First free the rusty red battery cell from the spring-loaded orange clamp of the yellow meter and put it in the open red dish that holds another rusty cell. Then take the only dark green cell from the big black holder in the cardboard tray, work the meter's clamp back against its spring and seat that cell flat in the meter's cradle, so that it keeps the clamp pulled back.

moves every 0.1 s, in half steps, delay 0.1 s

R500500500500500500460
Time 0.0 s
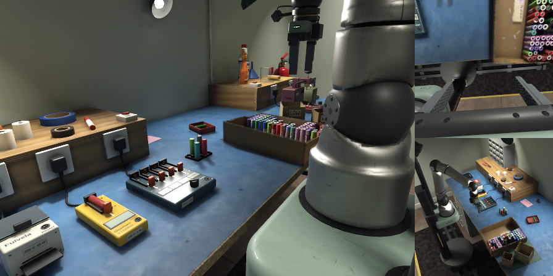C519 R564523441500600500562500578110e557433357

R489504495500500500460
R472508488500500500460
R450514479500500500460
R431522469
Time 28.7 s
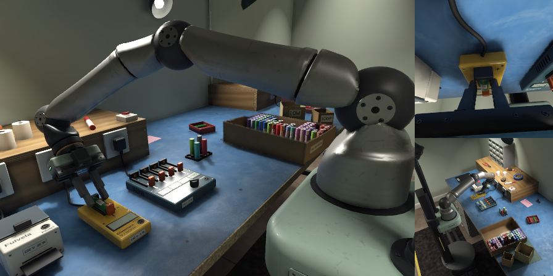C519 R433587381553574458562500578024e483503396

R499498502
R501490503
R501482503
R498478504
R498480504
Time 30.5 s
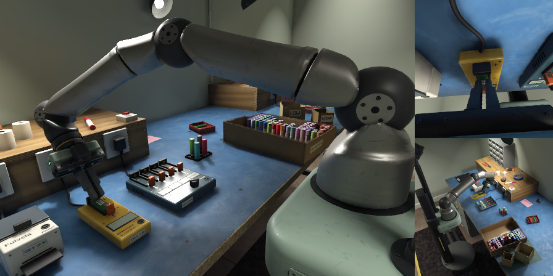C519 R433585381553574458562500578005e483502396

hold
hold
R500486500
R501464498501500503540
R507442495506500510540
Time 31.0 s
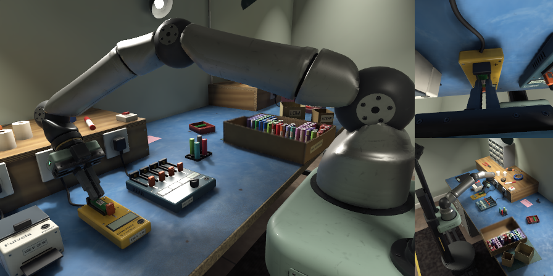C519 R433584382553574458562500578005e483501396

R512432490512500515540
R515428488517500520540
R518434487519500521532
R514448489515500519500
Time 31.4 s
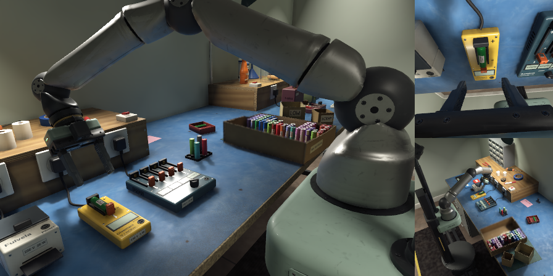C519 R435570379544583465562500578077e491482394

R508466493510500512500
R504484497504500505500
hold
R500500500
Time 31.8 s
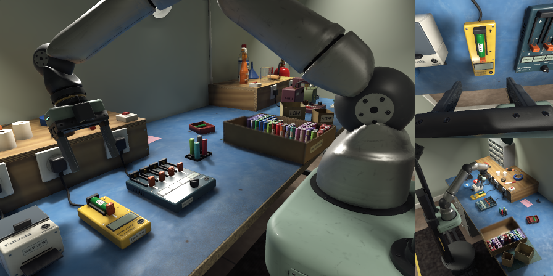C519 R438561378535589472562500578079e498470390

hold
hold
hold
hold
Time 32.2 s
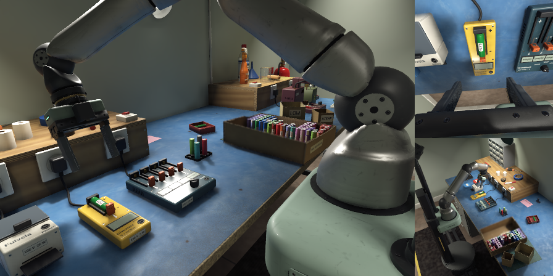C519 R438561378536589472562500578079e498470390

hold
hold
hold
hold
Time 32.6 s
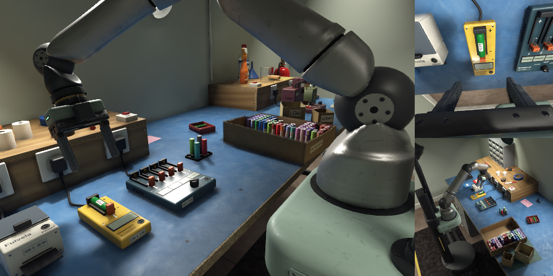C519 R438561378536589472562500578079e498470390

done
